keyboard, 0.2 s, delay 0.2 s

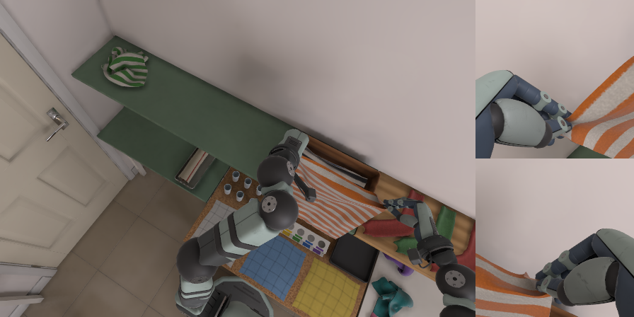R 410 632 180, -47 70 54, 47 -32 82, 0, tips 13 37 104, 18 41 105, 3 39 105, -10 38 102. L 181 613 311, 15 95 27, -47 30 -83, 0, tips 13 -38 103, 19 -42 106, 3 -37 104, -11 -38 102. Base. Camera 1431, 5 91 42, 100 -6 0

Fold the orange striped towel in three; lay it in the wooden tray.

-
